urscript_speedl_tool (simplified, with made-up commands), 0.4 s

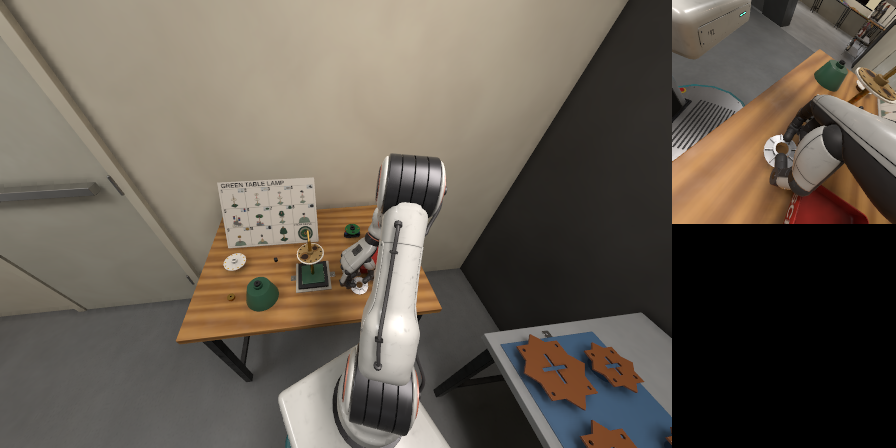R 91 782 486, 14 98 -14, -94 9 -32, 14, tips 25 42 155, 25 90 156, 9 64 89, -14 60 80, -31 59 72. Camera 797, 0 68 73, 100 0 0

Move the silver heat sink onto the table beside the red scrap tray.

speedl(in_tool([-0.005, 0.002, 0.029, 0.00, 0.00, 0.00]), a=5)
rq_move(254)
set_thumb([-0.001, 0.002, -0.001])
set_index([0.000, -0.002, 0.000])
set_middle([0.000, 0.000, 0.000])
set_ring([0.000, 0.000, 0.000])
set_little([0.000, 0.000, 0.000])
